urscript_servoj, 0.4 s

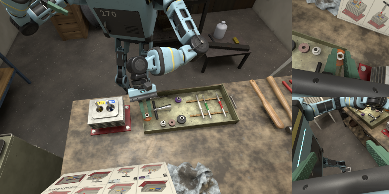R joints 86 37 -21 127 -62 87 6, 312 -99 382, -11 82 -55, 99 2 -16, 110. L joints 78 40 -58 100 -155 92 72, 622 293 106, 61 32 -72, 45 -89 0, 16. Torso joints 464. Base. Camera 913 393 720, -51 -17 -84, -24 97 -5
servoj([1.5096, 0.6475, -0.3741, 2.2145, -1.0742, 1.5262, 0.1062]) # right
rq_move(0) # right
servoj([1.3563, 0.6909, -1.0129, 1.7490, -2.6996, 1.6082, 1.2527]) # left
rq_move(219) # left
set_torso([0.464])
set_base([0.000, 0.000, 0.0000])

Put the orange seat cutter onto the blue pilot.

servoj([1.6442, 0.6041, -1.1881, 1.7414, -2.5206, 1.7125, 1.3317]) # left
rq_move(254) # left
set_base([0.000, 0.000, 0.0002])
